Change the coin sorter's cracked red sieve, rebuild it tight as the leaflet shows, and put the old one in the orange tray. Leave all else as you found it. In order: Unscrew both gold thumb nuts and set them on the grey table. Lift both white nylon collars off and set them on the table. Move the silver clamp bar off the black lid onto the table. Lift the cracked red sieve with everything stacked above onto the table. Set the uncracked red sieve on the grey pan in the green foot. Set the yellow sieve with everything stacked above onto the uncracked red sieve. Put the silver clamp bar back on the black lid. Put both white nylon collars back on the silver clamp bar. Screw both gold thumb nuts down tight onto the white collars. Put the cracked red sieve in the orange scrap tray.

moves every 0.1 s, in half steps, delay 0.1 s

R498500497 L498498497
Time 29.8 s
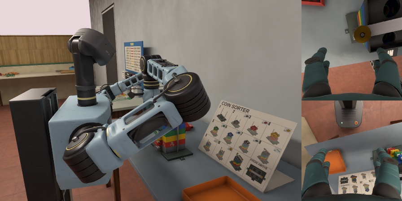C515 R502574449500600500481500598112t519434631i519566631m481566631r481434631e522533377 L503592550500600500519500402112t519566631i519434631m481434631r481566631e434570554

R498496497 L498496497
R498488497e501490502 L498488497e500488500
R499476498e501478502 L499476498e500476500
R499464498e501464502 L499462498e500462500
R498452497e498452501 L499450498e500450500
R498440497e498446501 L498438497e500438500
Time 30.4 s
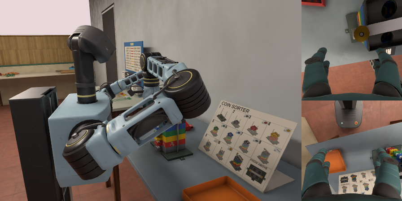C515 R502571449500600500481500598112t519434631i519566631m481566631r481434631e522530377 L503589550500600500519500402112t519566631i519434631m481434631r481566631e434567554

R498434497e498442501 L498432497e500434500
R498434497e500442503 L498432497e500434500
R498438497e500442503 L498436497e500438500
R498440497e500442503 L498442497e500440500
R499442498e500442500 L498442497e500442500
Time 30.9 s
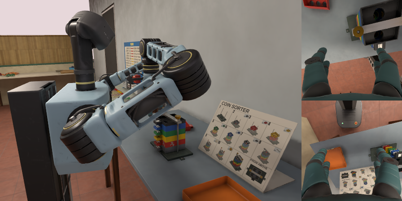C515 R502559449500600500481500598112t519434631i519566631m481566631r481434631e522519377 L503577550500600500519500402112t519566631i519434631m481434631r481566631e434555554

R499442498e500442500 L498442497e500440500
R498440497e500442500 L498440497e500440500
R498444497e501444502 L498442497e500442500
R498442497e501444502 L499442498e500442500
R498444497e501444502 L499442498e500442500
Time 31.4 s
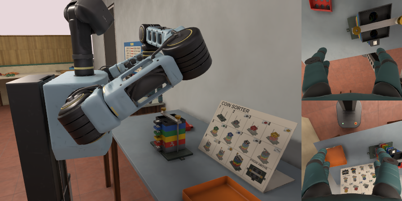C515 R502547449500600500481500598112t519434631i519566631m481566631r481434631e522507377 L503565550500600500519500402112t519566631i519434631m481434631r481566631e434543554

R498442497e501444502 L498442497e500440500
R498440497e500442500 L498438497e500438500
R499442496e500442500 L498440497e500440500
R499442496e500442500 L498440497e500440500
R498442497e501444502 L498442497e500442500
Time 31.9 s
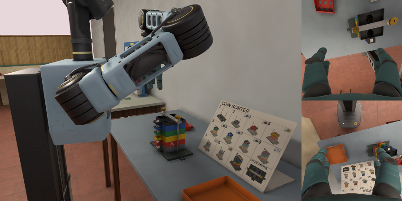C515 R502535449500600500481500598112t519434631i519566631m481566631r481434631e522495377 L503553550500600500519500402112t519566631i519434631m481434631r481566631e434531554

R498440497e500442503 L498440497e500440500
R498440497e500444503 L498440497e500440500
R498446497e501446502 L498446497e500446500
R498456497e503450500 L498456497e500454500
R498470497e503462500 L498468497
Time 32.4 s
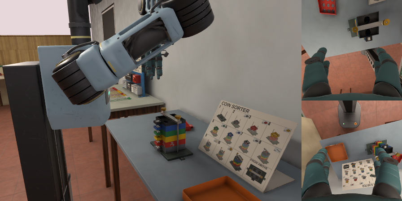C515 R502524449500600500481500598112t519434631i519566631m481566631r481434631e522484377 L503542550500600500519500402112t519566631i519434631m481434631r481566631e434520554

hold
hold
hold
hold
B500503502
R498498497 B500510506
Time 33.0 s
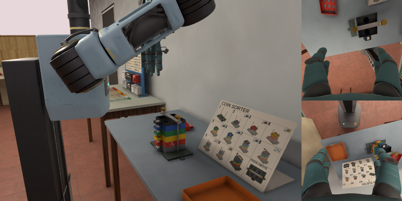C515 R502520449500600500481500598112t519434631i519566631m481566631r481434631e522479377 L503538550500600500519500402112t519566631i519434631m481434631r481566631e434516554

B500520512
B500530518
B499539524
B499546529
B498552532
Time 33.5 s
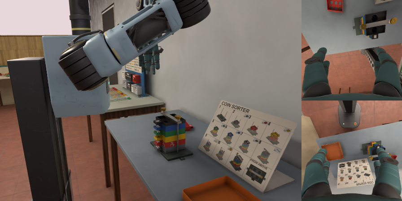C515 R499520462500600500476500597112t519434631i519566631m481566631r481434631e522479392 L495538563500600500524500403112t519566631i519434631m481434631r481566631e426516565

B498555534
B498556534
B499555534
B499553532
B499548530
